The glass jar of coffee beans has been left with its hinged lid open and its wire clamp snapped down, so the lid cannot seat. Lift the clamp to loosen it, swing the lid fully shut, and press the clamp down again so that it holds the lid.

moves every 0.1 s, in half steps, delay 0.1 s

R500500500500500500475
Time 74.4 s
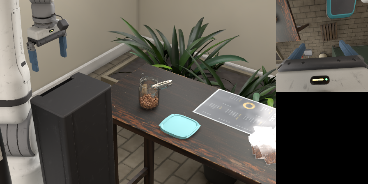C532 R432660553500600500440500420110e430553473

R511506517501504494500
R529514542504510485500
R546522572507514479500
R556528588508518472500
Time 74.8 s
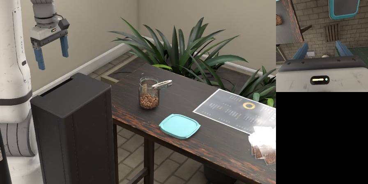C532 R436662558507600501437505423086e430554477

R561530594509520468500
R563532595509522468500
R563532595509520468500
R565534595509520466500
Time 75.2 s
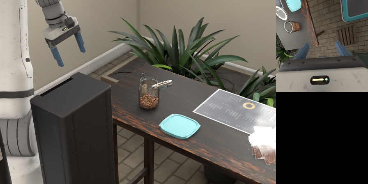C532 R449668577527596504429523433085e430560494

R565536593509520466500
R563538591511522466500
R563538589511522468500
R563540589511520468500
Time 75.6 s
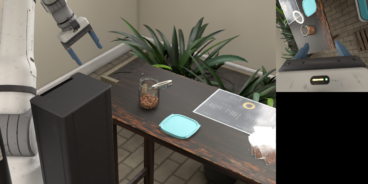C532 R462676595549587504428543446085e430571513

R564542587509520466500
R564546585509520466500
R562552584509520466500
R561556580511520466500
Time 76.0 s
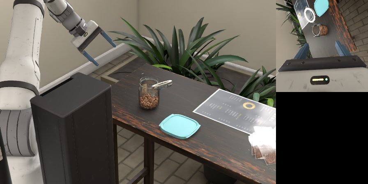C532 R474685613567574500433561459085e431589532

R560564572511520466500
R559570564509520468500
R550574545510520470500
R539572528508516472500
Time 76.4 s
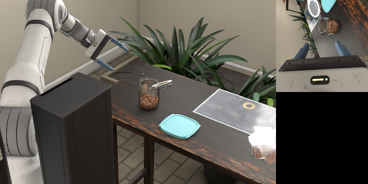C532 R486698627581558493443577472085e433617547

R522552513505510479500
R511526504
R502504500
R500498498502500500500
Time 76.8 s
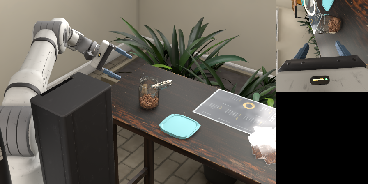C532 R490707629587548489451584478085e434638552

hold
hold
R512510498498502500500
R530528497498504500500
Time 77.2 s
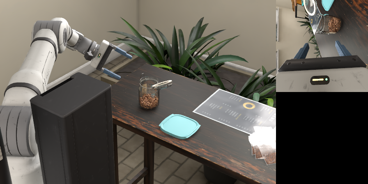C532 R490707629587548489451584479085e434637552

R550548494496506499500
R561556490496508499500
R560552485496508499500
R552538484498506498500
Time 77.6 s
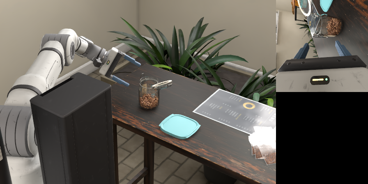C532 R500716628586547483450584479085e439648553

R535520489
R515508494
hold
hold
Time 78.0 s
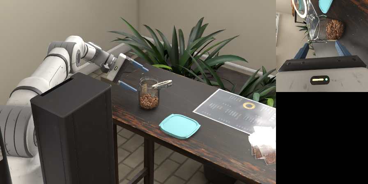C532 R506720625586547481450584479085e443655552

hold
hold
R507502495500500500460
R513504492500500500460
R513504492500500500460
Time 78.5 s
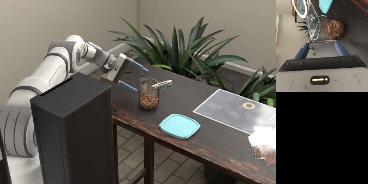C532 R507721625587547481450584479078e443654552

R504502497500500500462
R500500500
hold
hold
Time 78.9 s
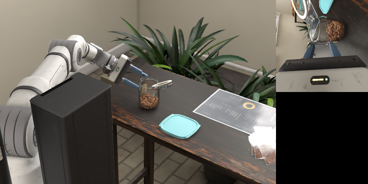C532 R508721624587546481450584479043e444653552

hold
R498502500511500508500
R496502503525500518493
R495500505534500525500
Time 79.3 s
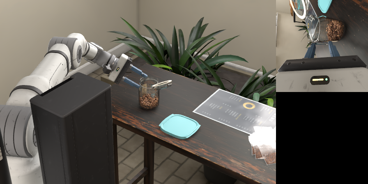C532 R508721625585550484448584483042e444651552

R495500505535500527504
R495500505535500527500
R495498505532500525500
R495498505532500525500
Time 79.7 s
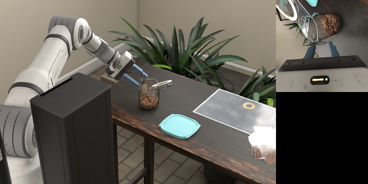C532 R507720626575566499434575503042e447633550

R496498503530502524500
R496498503521502517500
R498500500
hold
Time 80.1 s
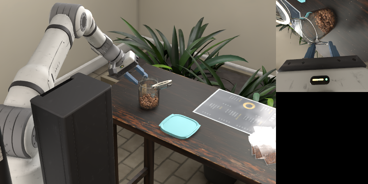C532 R506719626566574511425564515042e450621546

hold
R500500500500500500500
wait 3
R500500500500500500510
R500500500500500500505
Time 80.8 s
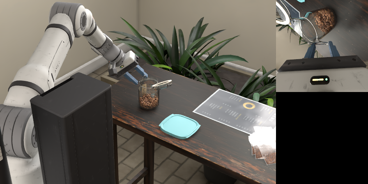C532 R506719626566574512425564515042e450621546

hold
hold
R504500501493502497500
R509502505482500489500
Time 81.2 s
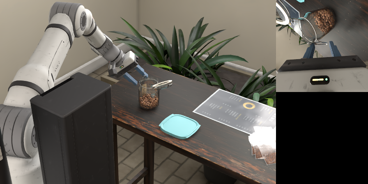C532 R506719626566575512425564515047e450621546

R511508506471500480500
R515514506468500475500
R516514501466500475500
R512506498466500475500
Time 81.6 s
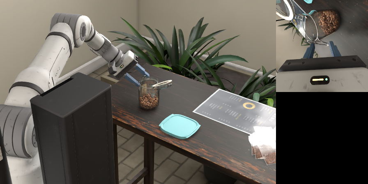C532 R508721627574568500432574504047e449633550

R502492498470498476500
R488478502476492477500
R481466507485484484500
R481464507501482496500
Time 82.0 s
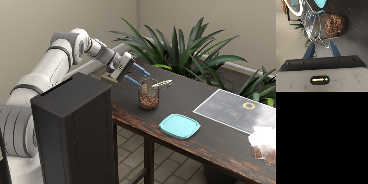C532 R509720627584554488445582486047e445647552

R486464504517484507500
R494470501527490516500
R498478500525496518500
R502490500516500512500
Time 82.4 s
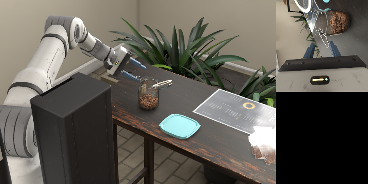C532 R506713628583556502445582487047e444630550

hold
R500502500
hold
R491496497501500504540
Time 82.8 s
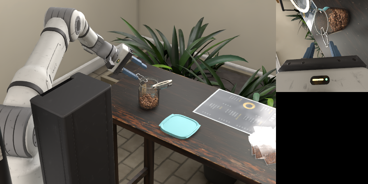C532 R506712628580559506441580492047e445625549

R476488490502498512540
R472476476505496519540
R491464455508496527533
R519460438509496533500
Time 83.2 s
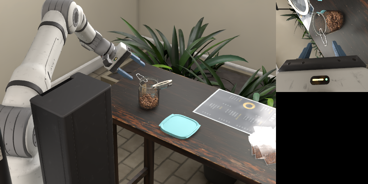C532 R502709625574566509434575493070e445618546

R536460430508496537500
R544464428508496537500
R548468432508496535500
R552472433509496535500
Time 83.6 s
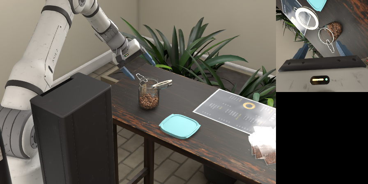C532 R509701611555582516418557495089e453598534

R557478435509496535500
R559494440509496533500
R556522457506496527500
R545544475503496520500
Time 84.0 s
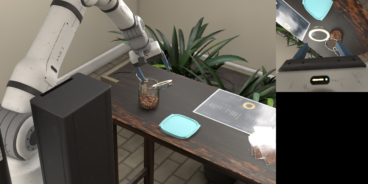C532 R521699599534591523407536496089e464587522

R525552494
R509544503
R501524506
hold
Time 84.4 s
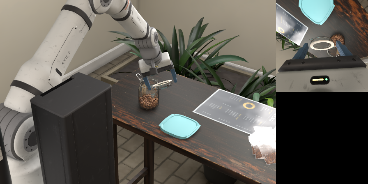C532 R525708597528593524405530494089e471592522

R500498500
hold
hold
R502500500502500500497
R502500500502498500496
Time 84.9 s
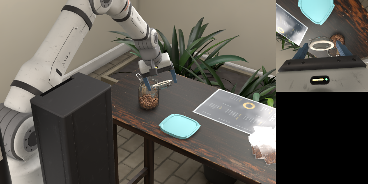C532 R525708597528593524405530494089e471593523

R502500498
hold
R500500500500500500497
hold
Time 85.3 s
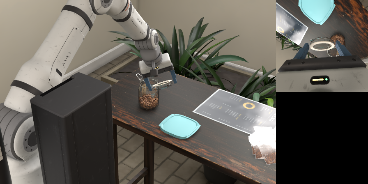C532 R526708597528593525405530494085e472593523

R500500500500500500497
hold
R500500500500500500497
hold
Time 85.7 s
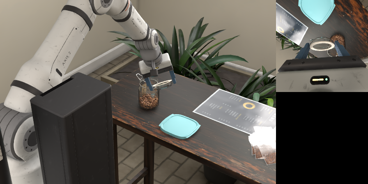C532 R526708597528593525405530494079e472593523

hold
R497492505496494486500
R495486509492488475500
R490482514489482467500
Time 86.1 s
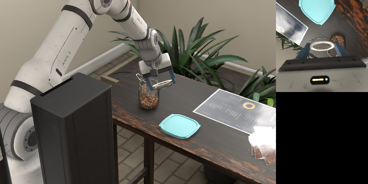C532 R526708597530592524406533492077e471593523

R488484516487480468500
R489488518485478470500
R487490518485476472500
R487494518484474474500
